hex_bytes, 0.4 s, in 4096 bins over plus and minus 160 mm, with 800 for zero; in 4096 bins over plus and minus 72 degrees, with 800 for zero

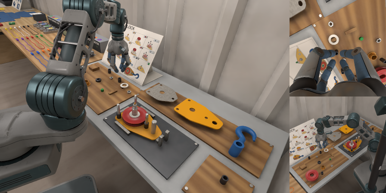R -120 437 829, -1 100 -1, -91 0 41, 25, tips 0 -22 158, 22 0 157, 0 22 158, -22 0 158. Base. Camera 540, 3 60 80, 100 -5 0

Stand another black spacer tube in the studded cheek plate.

73C8768F98028037E7D66800800800800800800800800800800800800800800800
